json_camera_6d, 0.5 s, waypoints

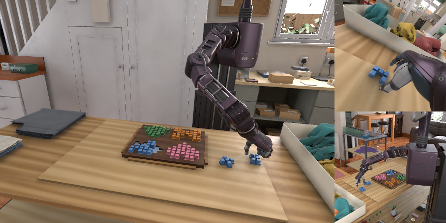R 328 154 714, 5 81 58, 96 13 -26, 39, tips 12 4 105, 13 74 105, 6 37 63, -8 34 55, -18 33 50. Base. Camera 444, 3 -93 -36
{"arm": {"position": [0.328, 0.154, 0.714], "rotation": [0.288, -0.570, 0.769, 0.956, 0.129, -0.263], "gripper": 0.039, "thumb": [0.012, 0.004, 0.105], "index": [0.013, 0.074, 0.105], "middle": [0.006, 0.037, 0.063], "ring": [-0.008, 0.034, 0.055], "little": [-0.018, 0.033, 0.050]}, "base": [0.000, 0.000, 0.000]}

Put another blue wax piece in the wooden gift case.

{"arm": {"position": [0.327, 0.167, 0.719], "rotation": [0.296, -0.570, 0.766, 0.954, 0.132, -0.270], "gripper": 0.022, "thumb": [0.012, 0.015, 0.105], "index": [0.013, 0.061, 0.105], "middle": [0.006, 0.037, 0.062], "ring": [-0.008, 0.034, 0.055], "little": [-0.018, 0.033, 0.049]}, "base": [0.000, 0.000, 0.000]}
